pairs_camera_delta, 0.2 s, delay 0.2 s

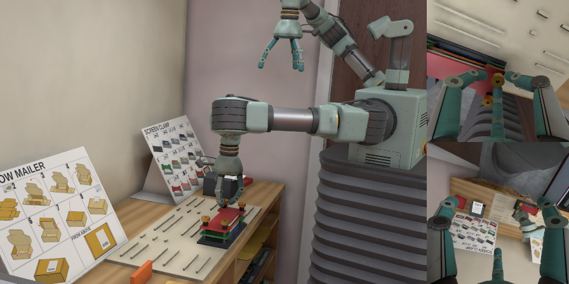R 240 -253 1619, -5 98 20, -53 14 -83, 142, tips 0 -82 147, 71 41 147, -71 41 147. L 38 184 1549, -6 98 20, -52 -20 83, 31, tips 0 23 145, 24 -17 146, -15 -9 146. Base. Camera 577, 6 -98 -20

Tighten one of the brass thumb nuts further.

R: position x=+0 y=+0 z=+0 rotation rx=+0.0 ry=+0.0 rz=+0.0 | L: position x=+0 y=+0 z=-2 rotation rx=-0.1 ry=+0.0 rz=-0.1 grip=+6 thumb thumb_x=+0 thumb_y=+3 thumb_z=+1 index index_x=-1 index_y=+4 index_z=+1 middle middle_x=-8 middle_y=-4 middle_z=+0 | base forward=+0 left=+0 turn_left=+0.0
